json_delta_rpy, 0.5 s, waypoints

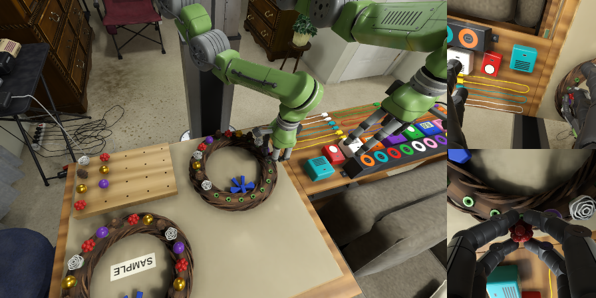R 534 40 89, 0 0 -100, -99 11 0, 3, tips 19 -9 147, 18 10 146, -18 10 146, -18 -11 146. L 643 228 257, 0 0 -100, 19 -98 0, 126, tips 18 74 147, 18 -74 147, -18 -74 147, -18 74 147. Base. Camera 833 -258 627, -54 22 -81, 30 95 6

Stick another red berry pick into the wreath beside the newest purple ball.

{"right": {"position": {"x": -0.5, "y": -0.1, "z": -1.9}, "rotation": {"roll": 0.0, "pitch": 0.1, "yaw": -0.2}, "grip": 0.14, "thumb": {"thumb_x": -0.5, "thumb_y": -7.5, "thumb_z": -0.3}, "index": {"index_x": 0.0, "index_y": 6.9, "index_z": 0.2}, "middle": {"middle_x": 0.0, "middle_y": 6.7, "middle_z": 0.0}, "ring": {"ring_x": 0.0, "ring_y": -5.7, "ring_z": 0.2}}, "left": {"position": {"x": 0.6, "y": 0.1, "z": -0.5}}}
